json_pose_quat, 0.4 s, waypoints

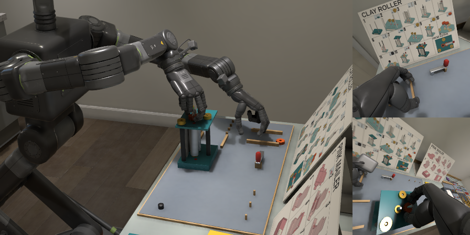R 484 -13 176, -1 3 -100, 85 -52 -2, 29, tips 15 25 125, 24 69 126, 7 69 125, -9 40 66, -21 39 60. L 627 136 54, 3 -35 -94, -99 -11 1, 42, tips 15 -19 124, 24 -77 125, 6 -76 125, -10 -40 65, -22 -40 59. Base. Camera 895 -1253 821, -31 84 -45, 94 32 -6
{"right": {"position": [0.484, -0.013, 0.176], "rotation": [0.014, -0.872, -0.489, -0.004], "gripper": 0.029, "thumb": [0.015, 0.025, 0.125], "index": [0.024, 0.069, 0.126], "middle": [0.007, 0.069, 0.125], "ring": [-0.009, 0.040, 0.066], "little": [-0.021, 0.039, 0.060]}, "left": {"position": [0.627, 0.136, 0.054], "rotation": [0.121, 0.733, -0.657, 0.128], "gripper": 0.042, "thumb": [0.015, -0.019, 0.124], "index": [0.024, -0.077, 0.125], "middle": [0.006, -0.076, 0.125], "ring": [-0.010, -0.040, 0.065], "little": [-0.022, -0.040, 0.059]}, "base": [0.000, 0.000, 0.000]}

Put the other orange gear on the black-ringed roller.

{"right": {"position": [0.485, -0.013, 0.176], "rotation": [0.010, -0.869, -0.494, -0.006], "ring": [-0.010, 0.040, 0.065], "little": [-0.021, 0.039, 0.059]}, "left": {"position": [0.706, 0.159, 0.052], "rotation": [0.019, 0.762, -0.647, 0.022], "gripper": 0.024, "thumb": [0.016, -0.028, 0.123], "index": [0.023, -0.071, 0.125], "middle": [0.006, -0.070, 0.125], "ring": [-0.010, -0.041, 0.065]}}
